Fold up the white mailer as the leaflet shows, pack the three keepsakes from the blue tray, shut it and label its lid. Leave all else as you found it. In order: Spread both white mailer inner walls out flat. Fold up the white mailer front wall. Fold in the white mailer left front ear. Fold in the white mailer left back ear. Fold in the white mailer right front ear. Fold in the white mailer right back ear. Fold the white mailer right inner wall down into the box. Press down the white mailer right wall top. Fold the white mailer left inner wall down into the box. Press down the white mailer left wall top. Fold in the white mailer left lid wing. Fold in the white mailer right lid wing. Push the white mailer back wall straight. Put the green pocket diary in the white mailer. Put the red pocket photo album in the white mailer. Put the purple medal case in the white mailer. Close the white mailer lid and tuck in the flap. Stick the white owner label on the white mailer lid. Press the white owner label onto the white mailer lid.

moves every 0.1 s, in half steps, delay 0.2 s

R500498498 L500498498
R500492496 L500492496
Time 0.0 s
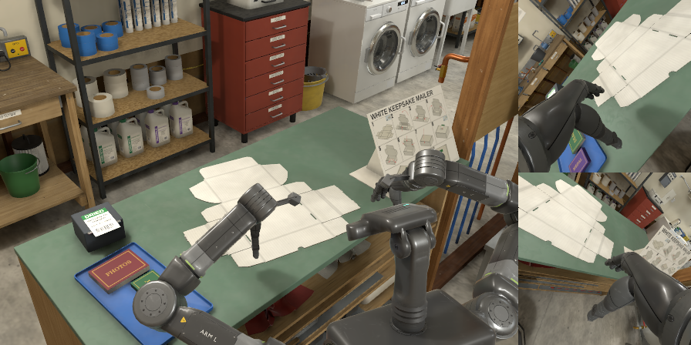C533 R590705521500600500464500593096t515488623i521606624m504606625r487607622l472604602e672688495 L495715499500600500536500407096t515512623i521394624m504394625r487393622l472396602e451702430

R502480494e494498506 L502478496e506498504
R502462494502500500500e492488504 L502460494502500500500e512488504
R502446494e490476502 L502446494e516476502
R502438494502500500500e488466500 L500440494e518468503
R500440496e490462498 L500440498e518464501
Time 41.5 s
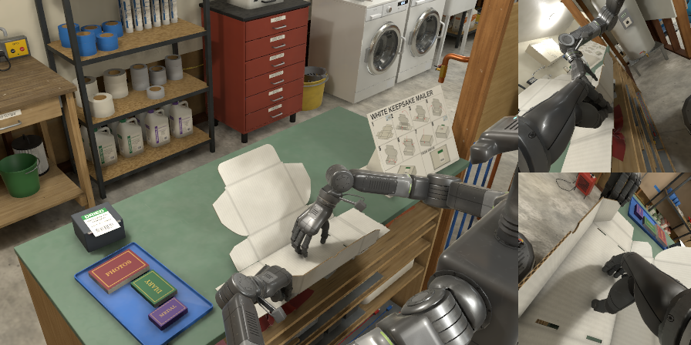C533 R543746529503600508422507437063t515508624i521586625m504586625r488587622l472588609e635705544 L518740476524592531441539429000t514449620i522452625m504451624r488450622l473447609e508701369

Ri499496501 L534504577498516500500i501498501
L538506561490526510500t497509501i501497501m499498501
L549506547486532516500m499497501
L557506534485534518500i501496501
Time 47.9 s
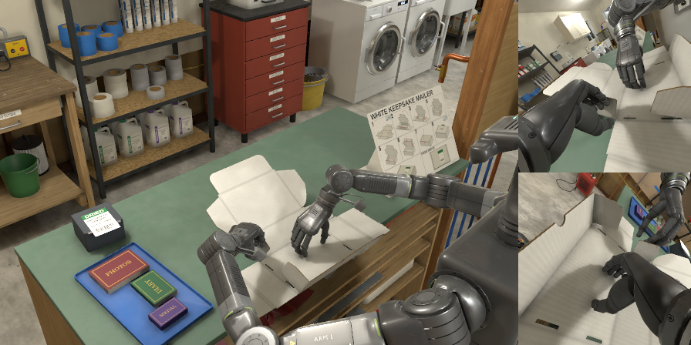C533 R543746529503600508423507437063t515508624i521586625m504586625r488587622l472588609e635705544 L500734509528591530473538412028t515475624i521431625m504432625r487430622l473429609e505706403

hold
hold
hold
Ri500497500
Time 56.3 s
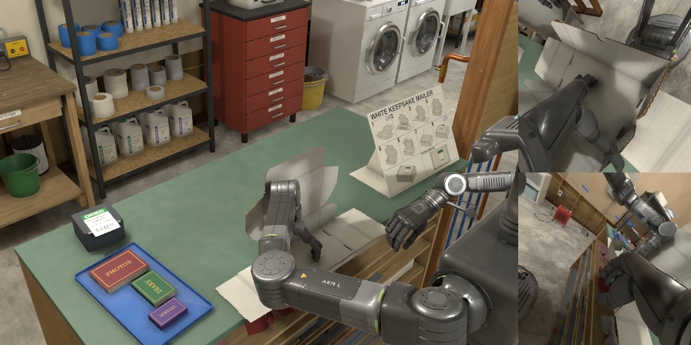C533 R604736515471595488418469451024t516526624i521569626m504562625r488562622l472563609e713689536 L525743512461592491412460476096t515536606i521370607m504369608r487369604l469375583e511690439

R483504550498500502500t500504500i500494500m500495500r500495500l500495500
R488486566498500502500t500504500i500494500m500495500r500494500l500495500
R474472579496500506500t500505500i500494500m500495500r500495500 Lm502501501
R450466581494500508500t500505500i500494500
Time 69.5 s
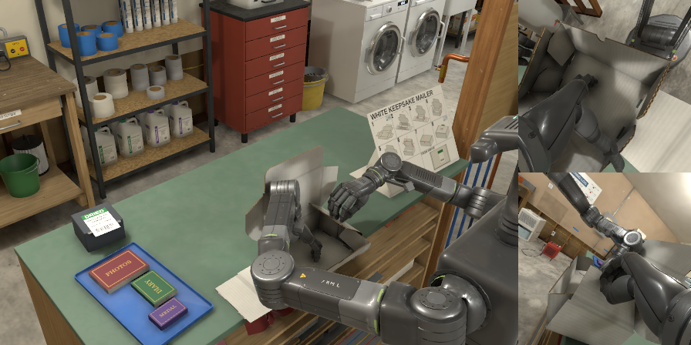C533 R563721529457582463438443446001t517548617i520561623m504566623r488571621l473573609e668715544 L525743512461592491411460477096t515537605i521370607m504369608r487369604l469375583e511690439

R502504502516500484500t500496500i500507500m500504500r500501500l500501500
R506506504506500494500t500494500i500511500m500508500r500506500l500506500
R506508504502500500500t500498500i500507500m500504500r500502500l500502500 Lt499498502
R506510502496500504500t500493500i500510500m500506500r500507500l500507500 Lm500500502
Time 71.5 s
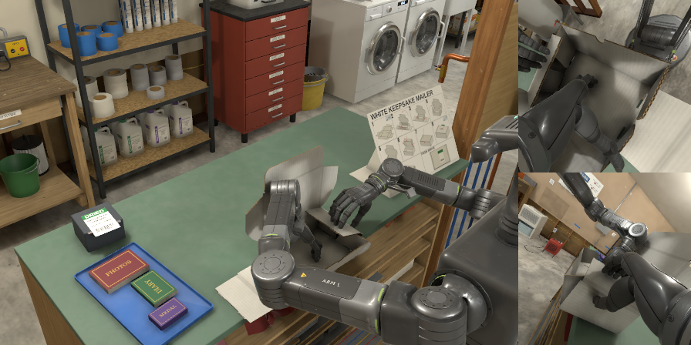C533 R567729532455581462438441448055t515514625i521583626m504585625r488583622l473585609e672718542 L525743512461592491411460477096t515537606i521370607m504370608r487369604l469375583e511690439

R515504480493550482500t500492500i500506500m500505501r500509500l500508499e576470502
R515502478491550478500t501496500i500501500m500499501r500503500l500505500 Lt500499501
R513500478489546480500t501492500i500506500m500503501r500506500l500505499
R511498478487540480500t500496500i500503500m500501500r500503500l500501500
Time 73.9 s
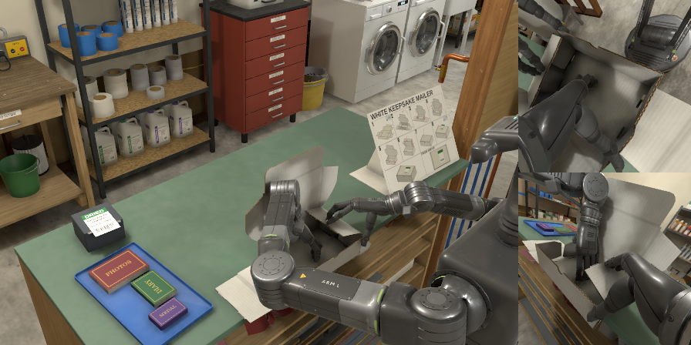C533 R565728526451586485417459537096t515487622i521604625m504608624r487608621l472605602e683721537 L525743512461592491411460477096t515537605i521370607m504370608r487369604l469375583e511690439

R488506496519506471500i500504499m499499501
R488508494521506467500i500502499
R488508494521506469500t499502501m499498501
R490508496519504471500 Lm501499501
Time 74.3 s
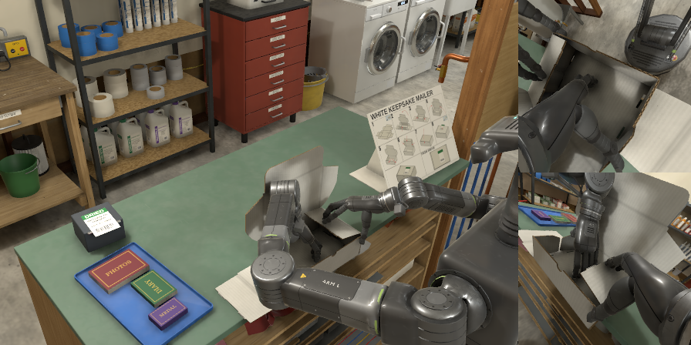C533 R564729527462592492413467537096t516486622i521606624m505608624r487608621l472605602e675720540 L525743512461592491411460476096t515537605i521370607m504370608r487369604l469375583e511690439

R494506498515504478500t500503501
hold
hold
Lt501498501
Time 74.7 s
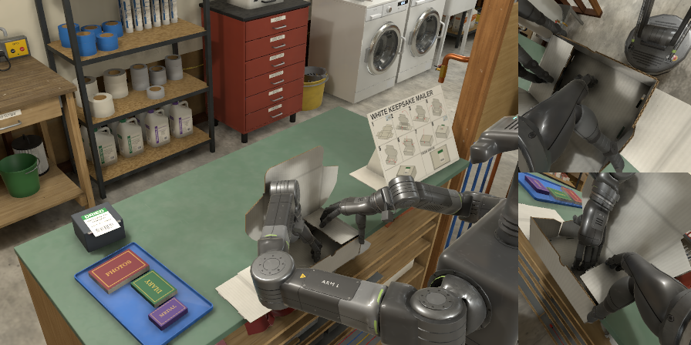C533 R563731527479598505409479537096t515486622i521607623m504607625r487608621l472605602e663719542 L525743512461592491411460476096t515537605i521370607m504369608r487369604l469375583e511690439

R498500500
R500502500498498498500t500497498i500504498m499504497r500504498l500504497
R502504498t500496498m499505497
R508506500498490496500t500495497i500504498m500506497r500504498
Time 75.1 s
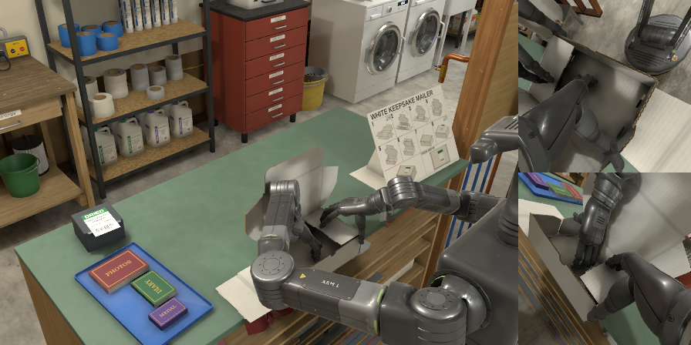C533 R563731527481598506409480537096t515487623i521607623m504607625r487608621l472606601e662719542 L524743512461592491411460477096t515537605i521370607m504369608r487369604l469375583e511690439

R514506506498478496500t499493495i500505497m500508496r500505497l499506495
R516504512498468498500t500497498i500502499m501504498r500502499l499504497 Lt500499501
R514500512498466500500l499503498
R512498508500468502500t500502502i500495503m501495503r500496502l499499501e536474511
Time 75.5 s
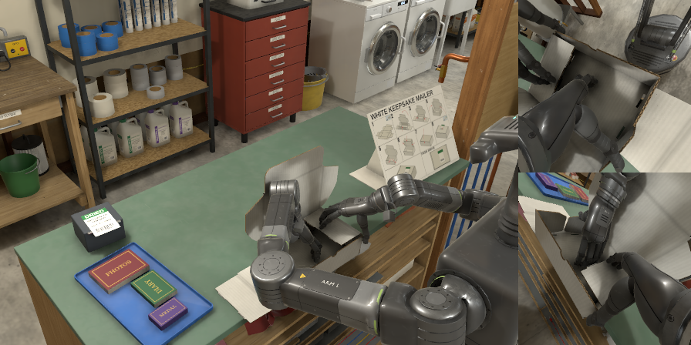C533 R564732528482598503406482528096t515480618i521613620m503616620r487614618l473608599e665718543 L524743512461592491411460477096t515537605i521370607m504369608r487369604l469375583e511690439

R510496502502470502500r500496502e532474511
R510496502502470504500t500506504i500492504m500494504r500494503l500495503e528478507
R504496504502470506500m500494503r500495503 Lm501500502
R500496508504472506500t500506503i500493503m500493503r500495502l500495503 Lt499499501
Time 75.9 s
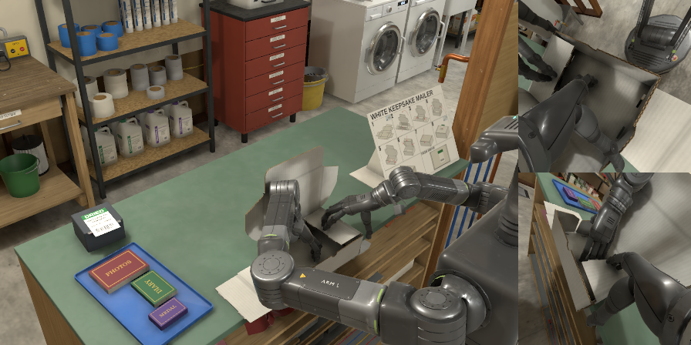C533 R567732529480598500402480508096t515481620i521610622m504614622r487611619l472608600e672713545 L524743512461592491411460477096t515537605i521370607m504369608r487369604l469375583e511690439

R494498510504474506500t500507502i500494502m500493502r500495501l500498501
R492498510504476506500m500490501r500495500l500496502
R492500508504476508500i500496501m500495501r500496500l500496502
R492502508504474508500t500505500i500494500m500493500r500496500l500496502
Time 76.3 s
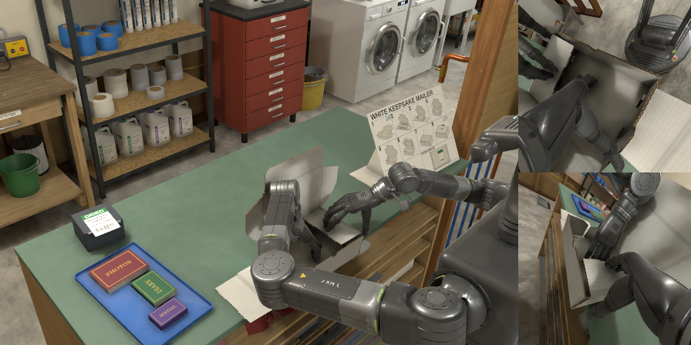C533 R566731531476597498403476489096t515490624i521603625m504606625r487604622l472602603e675710546 L525743512461592491411460477096t515537605i521370607m504370608r487369604l469375583e511690439

R490502510502472508500t500507500r500496500
R490502510502472508500t500507500i500492500m500491500r500492500
R490502510502470510500t500507500m500495500r500496500
R488502512500462506500t500507500i500494500m500492500r500493500
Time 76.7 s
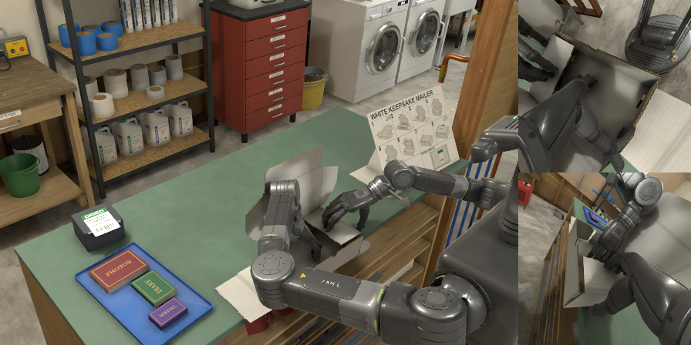C533 R565732533472596495408471473086t515497624i521598625m504599625r488598622l472598605e675710546 L525743512461592491411460476096t515537605i521370607m504370608r487369604l469375583e511690439

R481502517494444498500t500507500i500495500l500509495 Lm500500501
R478500515492438490500t500504500i500495500m501495500r500495500 Lt500499501
R480502503500458484500i500496500m500495500r500497500
R486508494513484480500t500508500i500496500m500498500r500496500
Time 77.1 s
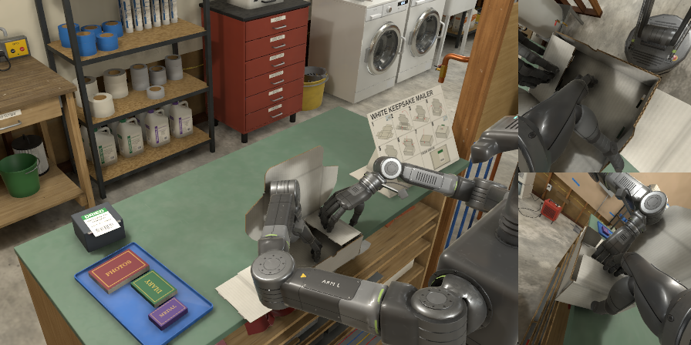C533 R562732535472595485421469448071t515505624i521591625m504591625r488591622l472603603e669711546 L525743512461592491411460476096t515537605i521370607m504370608r487369604l469375583e511690439

R494514492519498479500t501517499i500492500m500497500
R498520494519500479500t501527497i500487500m500494500r500495500
R500532498517500480500t503540490i500480498m500489499l500499501
R500540498514500484500t504541489i500480498m500490499
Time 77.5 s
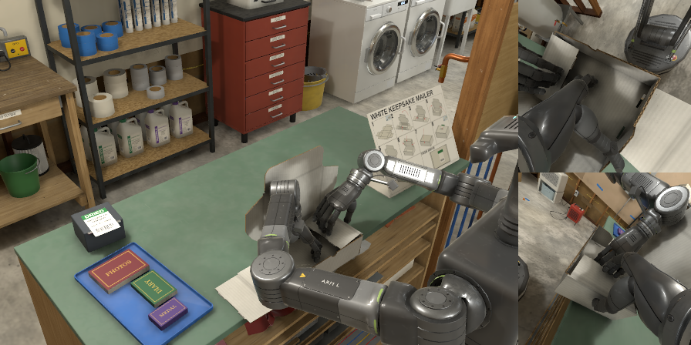C533 R560734535486598489425482437060t515511624i521585625m504588625r488586622l472607601e658708548 L525743512461592491411460477096t515537606i521370607m504370608r487369604l469375583e511690439

R500544496512500486500t504540487i500479496m500488498r500498500l500498501
R498536496510500486500t503530490i500479495m501488499r500493500l500497502 Lm499496500
R498528496510500486500t501517495i500485496m500490499r500487500l500499501 Lm498495500
R502528498510500488500i499488497m500495500r500488500 Lm498494499
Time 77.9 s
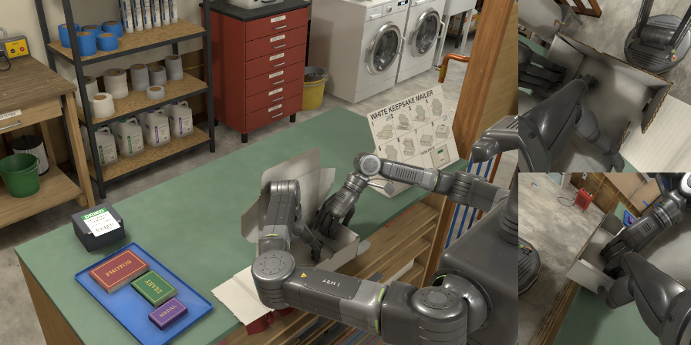C533 R562740537497600498423496436018t516538619i521569624m504573623r488582622l472605602e655706548 L525743512461592491411460477096t515537606i521370607m506374609r487369604l469375583e511690439

R506532502508500490500t501513496i499490498m500498500l500499500 Lm498494499
R508538504508500488500t502521492i499487497m500497500l500498501 Lm498493499
R508548506508500486500t503522491i500486497m500496500l500497501 Lm499493498
R508554506508500486500t503526488i500483496m500494499r500494498l500497502
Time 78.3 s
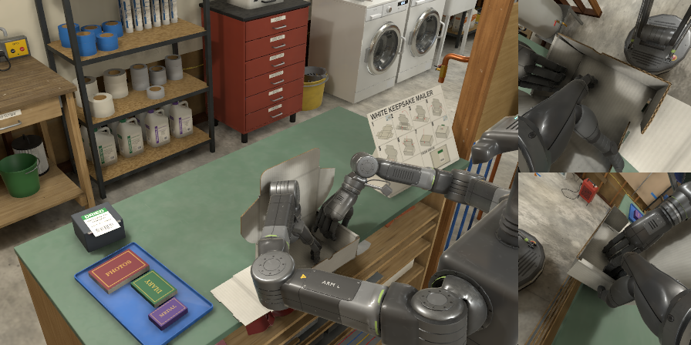C533 R562740536502600503424504436017t516537621i520568624m504569623r488570622l473602604e653705549 L524743511461592491411460477096t515537606i521370607m504372609r487369604l469375583e511690439

R510556508506500488500t503527487l500497502
R514552510l500497501 Lm500493498
hold
R516550510502502490500l500497501 Lm500492497
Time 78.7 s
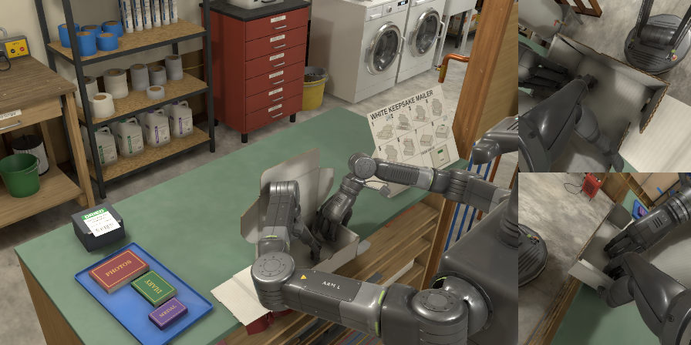C533 R562741536505600507424508435017t516536621i521568624m504569623r488568621l473596606e651704549 L524743511461592491411460476096t514537606i521370607m503371609r487369604l469375583e511690438

R516546510l499496501 Lt501499501
R516542512 Lm501492497
R518540513500502492500
R518538515498502496500
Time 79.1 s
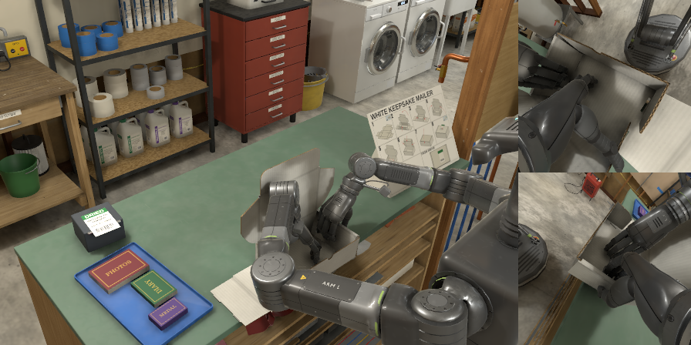C533 R562741537505600507424508436017t516537621i521568624m504570623r488568621l473588609e651704549 L524743511461592491411460476096t515537606i521370607m503371609r487369604l469375583e511690439

R520538517496502500500
R520538517496502502500 Lm500492497
hold
hold
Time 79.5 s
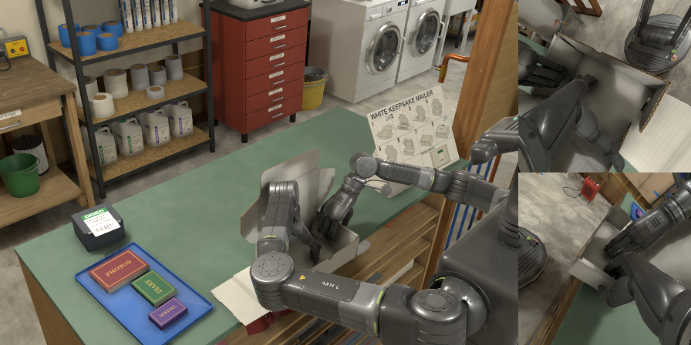C533 R562741537503600503424504435017t516539620i521570624m504571624r488570621l473585610e653705549 L524743511461592491411460476096t515537606i521370607m504370608r487369604l469375583e511690439

Ri499480494r500495499
hold
Lm500495499
hold
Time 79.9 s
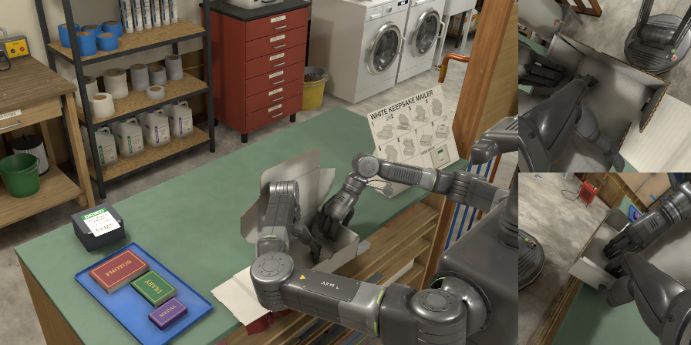C533 R562741537500600502424502435017t516540620i521571624m504572624r487571622l473585610e654706548 L524743511461592491412460476096t515537606i521370607m504368607r487369604l469375583e511690439

Rt503521490i500482496m501492498l500503499 Lt499499501m500498500
R504538502506502488500t501510496i500491499m500496499r500498500l500501500 Lm500499501
R488538490508502484500t500499500i500500501m499500500r500501500e470498497 Lm500500501
R482540483510502484500i500501500m500501500 Lm500500501
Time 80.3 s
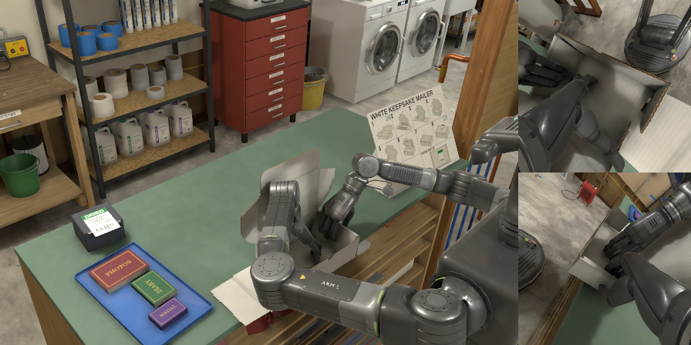C533 R563741537500600502424502435017t516540620i520571624m504572624r487571622l473585610e654706548 L524743511461592491411460477096t515537606i521370607m504366606r487369604l469375583e511690439

R484530488508502488500t500495502i501499501m501499502r500499500l499500500 Lm500500501
R490516492t500495502i501501500m501501501r500499500l500502499 Lt500499501
R494510494t501505500i501498500m501500500l500496499 Lm497500501
R498508496t502521494i500492499m500497499r500497499l500491499 Lm497500502
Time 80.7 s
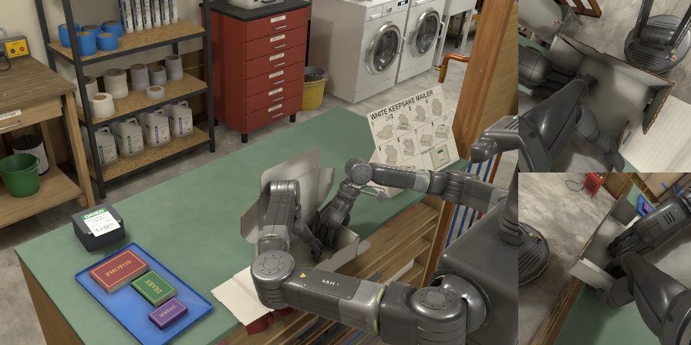C533 R561746536509599508424511436028t515530623i521572625m504573625r487571622l472585610e649705548 L525743512461592491411460477096t515537606i521370607m506368607r487369604l469375583e511690439

R500506498t504536485i499485497m500491498r501495499l500486499
R500508498t505540480i499482495m500490497r501495499 Lt499499501m497501502
R500508498t505539480i499482495m500491497l500494500 Lm497501502
Rr500496499l500497500
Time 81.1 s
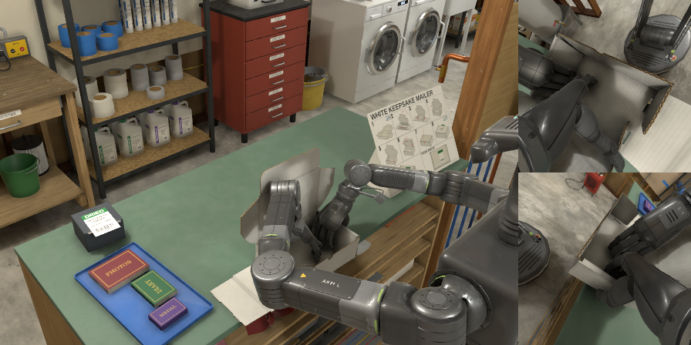C533 R561746535509599508424512436025t515530623i521570625m504571625r487570621l472576609e649705548 L525743512461592491411460477096t515537606i521370607m505368607r487369604l469375583e511690439

R496504494t505535482i500486496r500496499 Lm496501502
R494500494t506533483i500485496m500493499l500498500
R496496494i500486496m500493499r500498500l500496500 Lm496498501
R498492494498500502500t505528485i500485496m500493499r500498500l500496500
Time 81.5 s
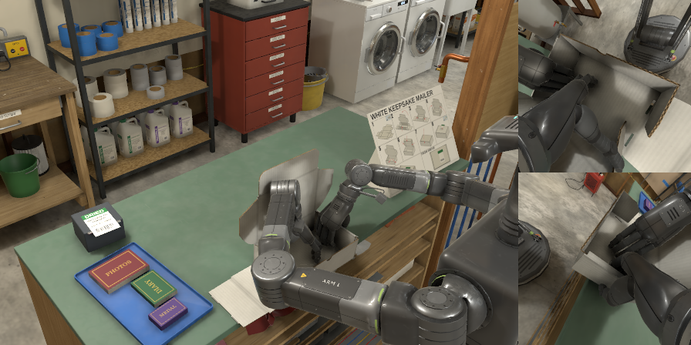C533 R561747536509599508424512437005t515543620i520562623m504564622r488564620l472570609e649705548 L525743512461592491411460478096t515537606i521370607m505371609r487369604l469375583e511690439

R500488496494500506500t505529484i500484495m501492498l500496500 Lm496497501
R500488498490500512500t505530483i500483493m501491497r500497500l500497500
R502488498488500516500i499481493m501490497l500497500 Lm496497500
R502488498490500516500t505531482m500490496r500496499l500497500
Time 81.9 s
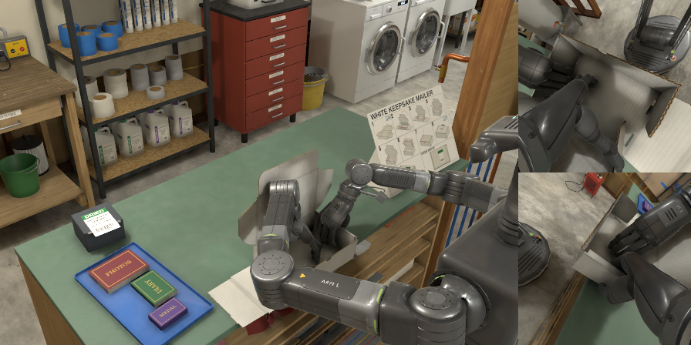C533 R562747536508599507424511436004t515544621i521562624m504563624r488564621l472565609e650705548 L524743512461592491411460478096t515536606i521370607m505371609r487369604l469375583e511690439

hold
Ri499480492r500495498l501498500
Lm495497500
hold
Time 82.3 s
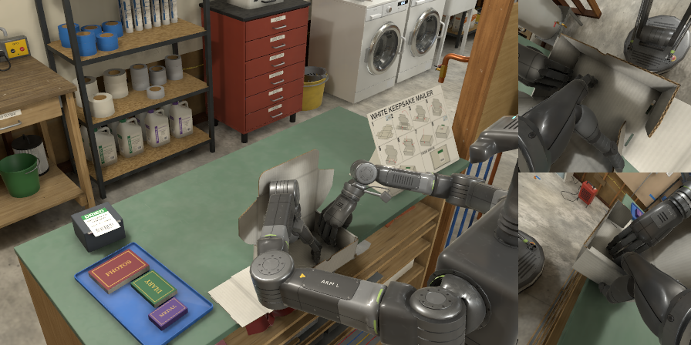C533 R562746536500600500424500436003t515544621i521563625m504563625r488563621l472563609e654708548 L524743512461592491411460478096t515536606i521370607m505370608r487369604l469375583e511690438

R496492496502500498500 L498510498
R490496490508502490500 L498498498
R484498486514502484500 L500488494498494506500t500499501
R486500488512502486500 L505482482498476506500e490486488
R494502492508500492500 L507480468500458504500e481486469
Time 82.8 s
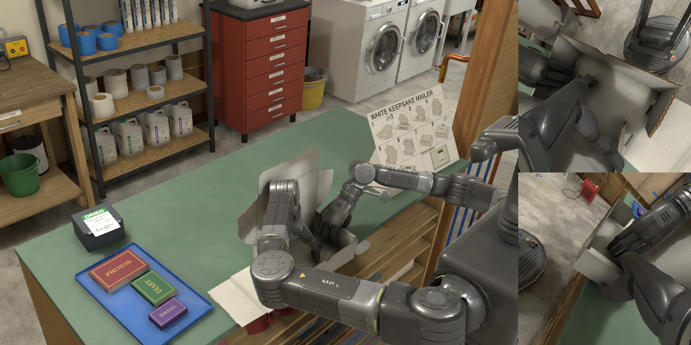C533 R562746536503600502424503436003t515544621i520562625m504563625r487563621l472562609e653707548 L524742512461592491411460478096t515536606i521370607m503370608r487369604l469375583e511690439

R502502496504502496500l500498499 L511482456500442502500t500500499m502501500
L513488452500436500500t500501499m503502500
L511494454500438498500
R500500500 L507502462500450498500m502501500
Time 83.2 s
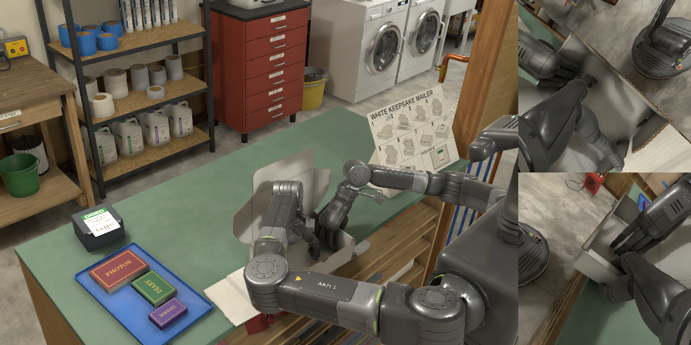C533 R560746535509599508424512436004t515544621i520563625m504563624r487562620l473561609e649705548 L526739506464591479422458454096t515536606i521370607m501368608r487369604l469375583e508688434

L505510478500470500500
L502518492
L500522502
L496520506
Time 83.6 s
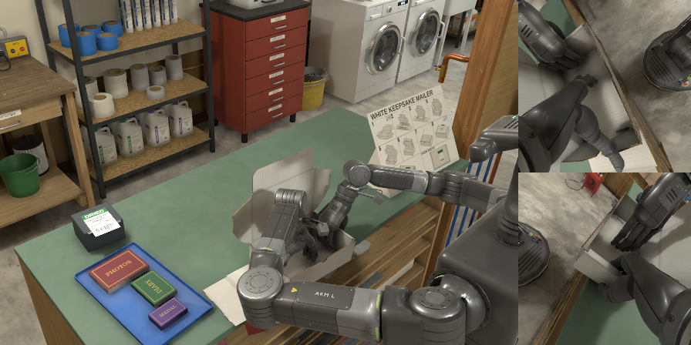C533 R560746535509599508424512437004t515544621i520562625m504563624r487562620l472560608e648705548 L527740499471591470437459434096t515537606i521370607m504369608r487369604l469375583e505689425

L494514506
L494514506
L496512502500500500500t500499501m498499500
Rt503521489i500487495m500494498r501498499
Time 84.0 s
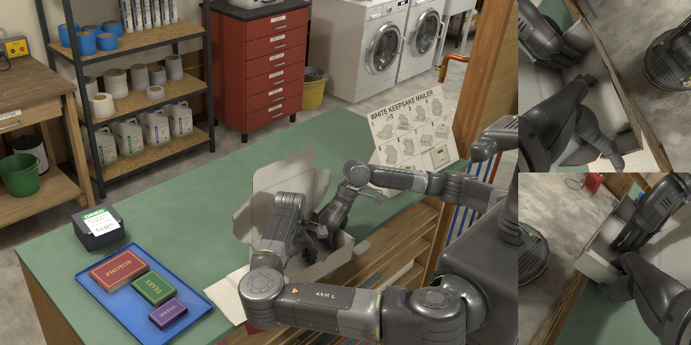C533 R560746535509599508424512437004t515544621i520563625m504563624r487562620l472560608e648705548 L527742500471591470438459434096t515537605i521370607m506370608r487369604l469375583e505691426

Rt501505498i500497499m500499500r500499500 Lm497498500
Rt500499500i500501500m500501500r500501500l500501500 Lt500499501m496499500
Rt500499500i500501500m500501500r500502500l500502500 Lm496498500
Rt500499500i500502500m500502500r500502500l500503500
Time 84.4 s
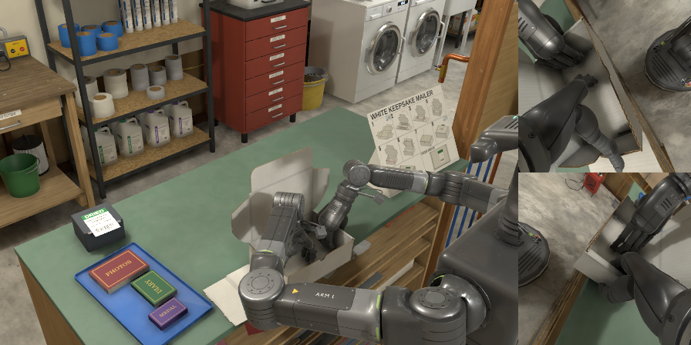C533 R560746535509599508424512437006t515543622i520563625m504563625r488563621l472560608e648705548 L526743501472592471437460433096t515537606i521370607m506370608r487369604l469375583e505691426

Rt500499500i500502500m500502500r500502500l500503500 Lm497499501
Rt500499500i500502500r500501500
Rr500498500 Lt501499501
R502494500498500502500i500502501m500498500 Lt501499502m497499501
R502476500494500508500m500497500
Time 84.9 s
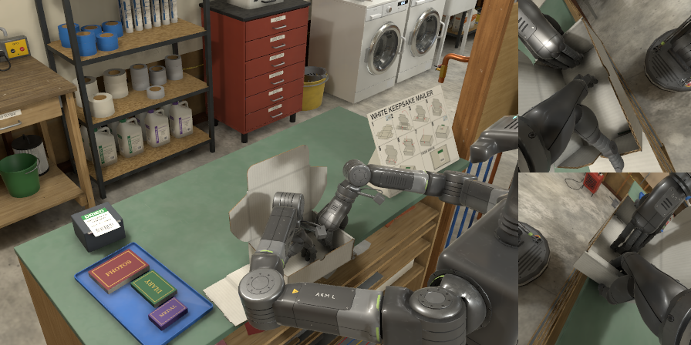C533 R560746535510599508423512437010t515541622i520565625m504566625r488565621l472564609e648705548 L526743501472592471437460434096t514537606i521370607m504370607r487369604l469375583e505691426

R504452502490500514500
R504422502485500518500i500498499m500497499 Lt502499501m496499501
R508408504485502518500i500497499r500498499
R512414506488508516500i500496500m500497499
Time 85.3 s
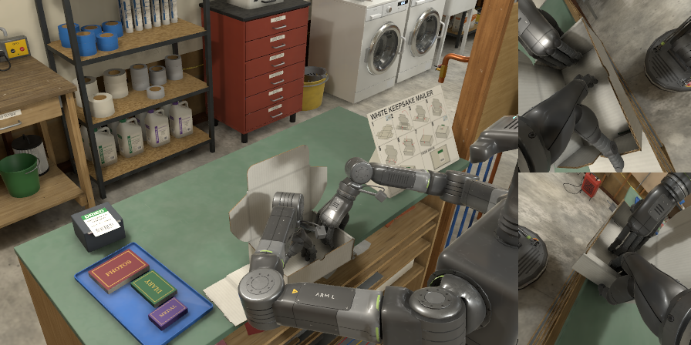C533 R560743535505600504423507436010t515540622i520567626m504565625r488564621l472564609e650705548 L526743501472592471437460434096t514536607i521370607m504370608r487369604l469375583e505691426

R516438510492514510500m500497499
R518468513
R516494510t500499500 Lm498501502
R510514506500502500500t500493502i500501500m500501501r500502501l500502500 L498510496m499501502
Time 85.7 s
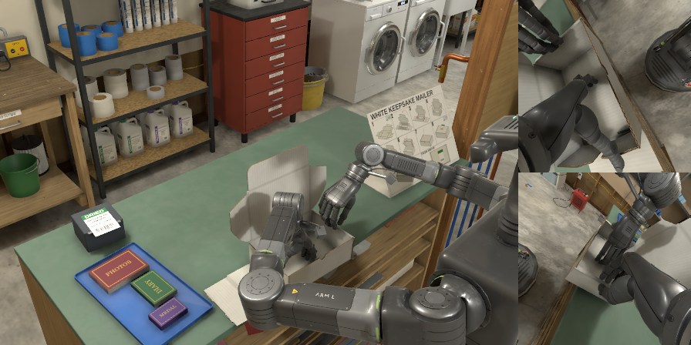C533 R561728536495600496420494440008t515540622i520564625m504563625r488562620l472564609e655702550 L526743501472592472437460434096t515537606i521370607m503368607r487369604l469375583e505691426

R504522502t500491502m500503501e512504500 Lm499501502
R500526498t500492502i501501500r500502501l500502501 Lm499502502
R500530498i501503501 Lt502498501m499502502
R500534498i501504501m500502501
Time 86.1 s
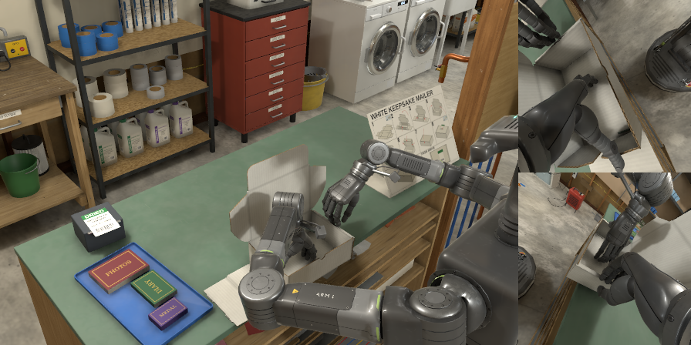C533 R563728537494600496419493442012t515535623i520562625m504563625r488563621l473566609e658702550 L526743501472592472437460433096t515537606i521370607m503368608r487369604l469375583e505691426

R502540498t500499500i501506502r500501500 L498506496m500502502
R502542500m500504502 L498492496m501503502
R504544500i501508503 L498474496t501495505i500504504m501507505r500504504l501504504
Ri500509503m500506503 L498452496t500490509i500510508m502511508r500509508l502508509e494468500
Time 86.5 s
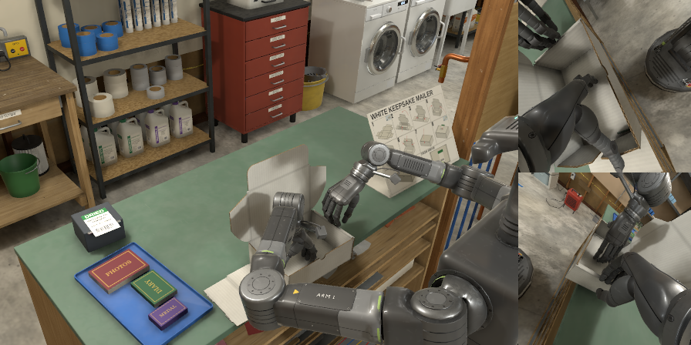C533 R563729537492600495419490442015t515531624i521560623m504561623r488564621l472567610e658703550 L527743501472592472437460433096t515537605i521370607m502368608r487369604l469375583e505691426

R504538500i500510504m500507503 L492432494502496500500t499499502i500512510m501513510r500512510l502509510
R506520500i500511504 L478414489514482496500t499504496i500512509m501512509r500513509l501508508
R506508500i500512504m500507504 L460414485528464493500i500512508m500513508r500513508l501510508
R502508498m500506503 L442436482546446489500i500513508m500513506r500512507l500511508
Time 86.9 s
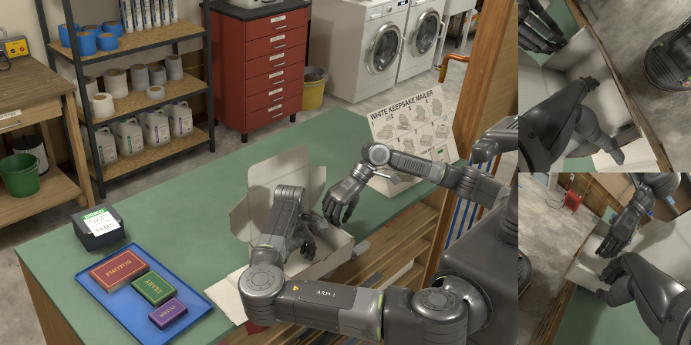C533 R563729537491599495419490442015t515530624i521560623m504562624r488565621l473567610e659703550 L526735500472591471438459433096t516530612i521379614m504379616r487377612l471382591e504687426

R500508496i501510502 L433466480554436490500i500513506m500513503r500511504l500510507
L429484478560430488500i500512503m500512501r500512502l500510506
Rm499503501 L428488482560428488500i500510501m500511500r500511501
Ri500506501m499501500 L430490482560428488500i500509500m500513500r500513500l500505503
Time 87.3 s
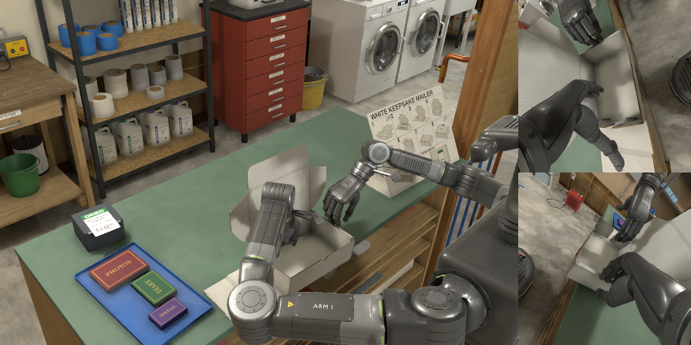C533 R564728538493600495419492442020t515531624i521564626m504566626r488565621l473567610e659702550 L517723498483598488461482410096t515536607i521394624m504396625r488393621l472395601e500686408

Ri500505501m499500500 L436490484558430488500i500511500m500512500r500512500
Ri500504500m500499499 L442490484554436490500i500513500m500512500r500512500l500502501
Ri500503500m501497499 L450492491546448491500i500511500m500505500r500505500l501505502
R500510498 L458496505528468495500i500505500m500504500r500505500l501509503
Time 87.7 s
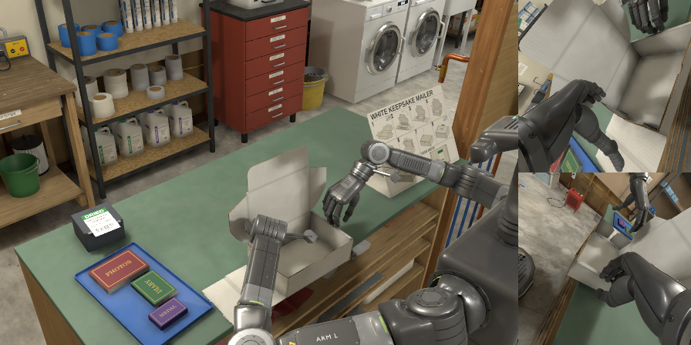C533 R564728537493600495419492442022t515530624i521567626m503568627r488565621l473567610e659702550 L504721496489597521507522403096t515536606i521408625m504412625r488409622l472402606e501691385

Ri500502501m500498499 L467500517t500493505i500504500m500502500r500504500l500511503
Ri500502501 L475500521t500500501i500501500m500501500r500501500
Ri500501501 L479500519t500496504m500501500r500501500l500505500e495496518
L483500520t500492506e495496518
